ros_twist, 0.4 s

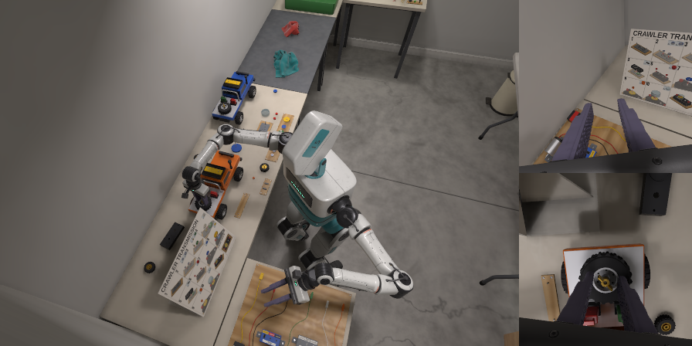R 540 -297 962, 1 0 -100, 47 -88 1, 38. L 518 325 1123, 81 -26 -53, -31 -95 0, 40. Base. Camera 610 601 2441, -23 -50 -84, -86 51 -7

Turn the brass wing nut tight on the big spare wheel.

right_twist: {linear: {x: -0.001, y: 0.000, z: -0.001}, angular: {x: 0.02, y: 0.00, z: 0.07}}
right_gripper: {position: 0.000}
left_twist: {linear: {x: 0.000, y: 0.000, z: 0.000}, angular: {x: 0.00, y: 0.00, z: 0.00}}
left_gripper: {position: 0.040}
cmd_vel: {linear: {x: 0.000, y: 0.000}, angular: {z: 0.000}}
